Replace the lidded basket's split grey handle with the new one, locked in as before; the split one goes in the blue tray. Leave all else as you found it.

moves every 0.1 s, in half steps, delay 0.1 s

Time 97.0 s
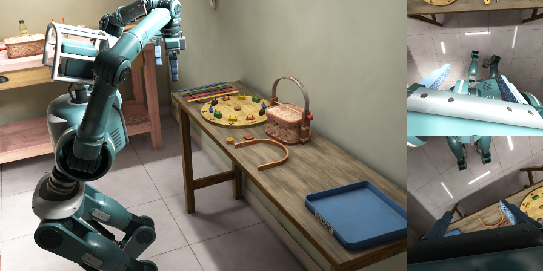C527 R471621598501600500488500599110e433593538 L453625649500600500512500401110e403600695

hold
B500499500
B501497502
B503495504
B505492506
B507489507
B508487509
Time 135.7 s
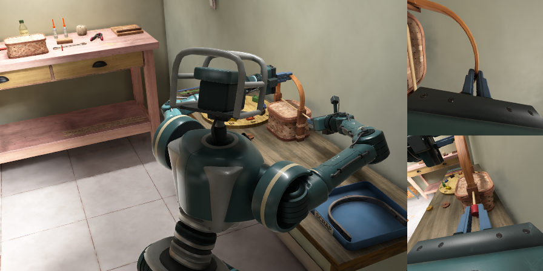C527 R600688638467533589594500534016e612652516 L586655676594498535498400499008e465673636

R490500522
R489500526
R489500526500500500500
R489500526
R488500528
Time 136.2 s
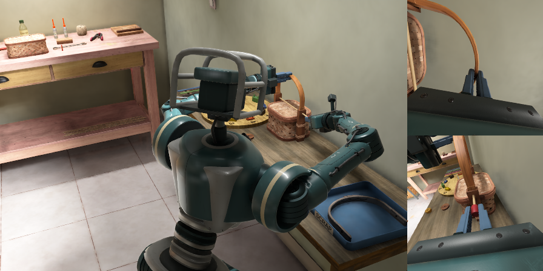C527 R598688643468533589594500534016e608653522 L586655676594498535498400499008e465673636

R488500528500498500500
R488500528
R489500526
R489502526
R490502522
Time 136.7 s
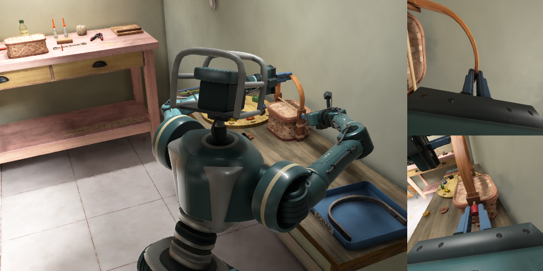C527 R596687649467534588594500535016e603654528 L586655676594498535498400499008e465673636

R492500514
hold
hold
hold
R497500505500500500512
hold
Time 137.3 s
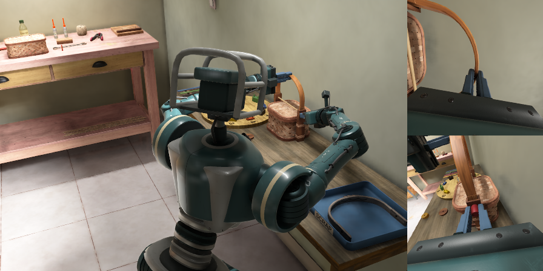C527 R595688651468534588594500535016e602655529 L586655676594498535498400499008e465673636

hold
hold
R503502497500500500522 L503516503
R506500487 L503510503
R511496474 L504502501
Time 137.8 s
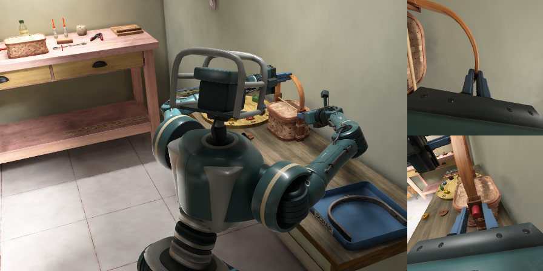C527 R595687651468534588594499535042e603654528 L586655676594498535498400499008e465673636

R516492457 L502494501
R520488439 L500486500
R527484424 L498480499
R527486422 L498482499
R523486430 L498482499
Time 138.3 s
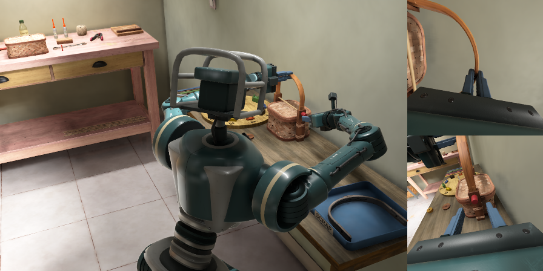C527 R600685636468534589594499534050e615649512 L587654677594501535501400500008e465670636

R515490446e522484450
R509494465e511488468 Le501494498
R505496483e506496485
Re502496494
R501500498
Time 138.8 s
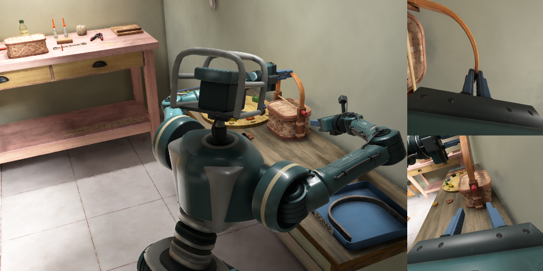C527 R604683626468534588594499534050e618646503 L587653677594500535501400500008e465669636

hold
hold
L501498490501496498500
L498498483501490498500
L497500474500482500500
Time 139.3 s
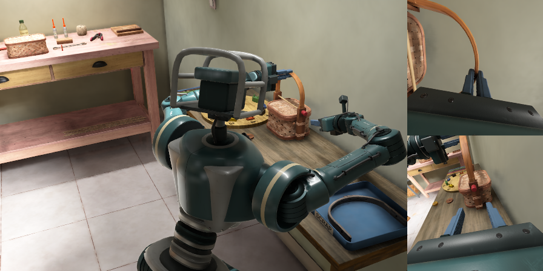C527 R604683626468534588594500535050e618646504 L587653676593500537501400499008e466673636

L494494469501474498500
L492494467501474496500
L493498473501478496500
L496506484501488498500
L498512493501496498510
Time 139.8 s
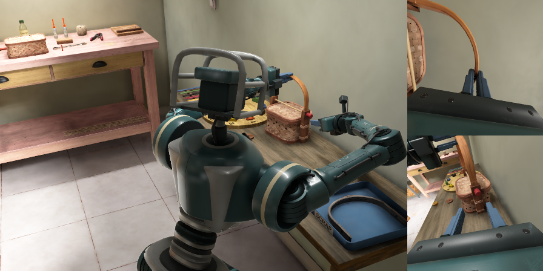C527 R604683626468534588594500535050e618646504 L585654669583500555500400499008e470682634

hold
L500506500
hold
L498506499500500500532
L482502489
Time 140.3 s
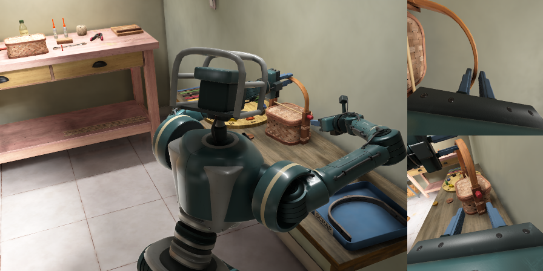C527 R604683625468534588594499535050e618646504 L585655668583499556499400499022e470683634

L463502476
L443502464
L433500455
L442500462
L460500473
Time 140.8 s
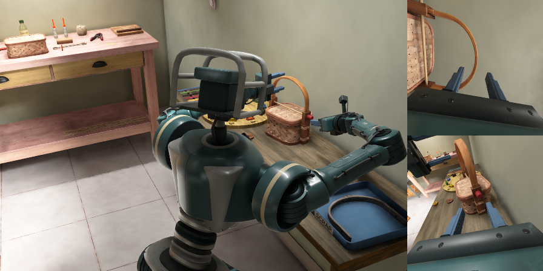C527 R604683625468534588594499535050e618646504 L572655660583499556499400499050e455683632

L481502487
hold
L500500500
hold
hold
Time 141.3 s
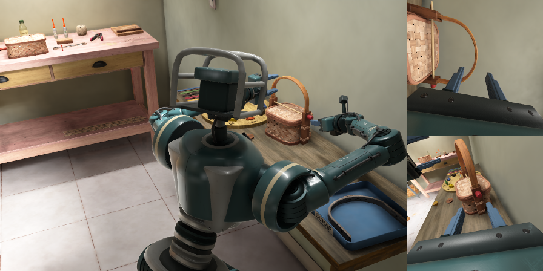C527 R604683625468534588594500535050e618646504 L568655657583499555500400499050e453682632

hold
hold
hold
hold
hold
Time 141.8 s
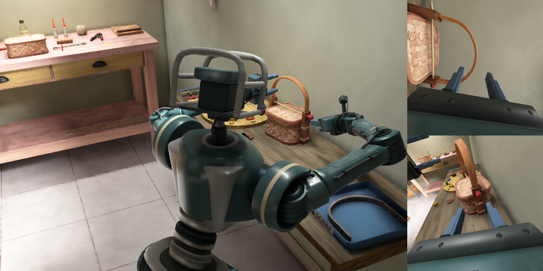C527 R604683625468534588594499535050e618646504 L568655657583499555500400499050e453682632

done
